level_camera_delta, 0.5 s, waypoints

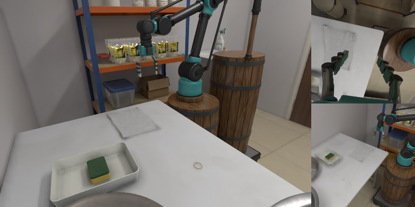R -55 269 1064, 0 100 0, 88 -1 47, 90. Camera 498, -1 40 92, 100 3 0

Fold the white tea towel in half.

done
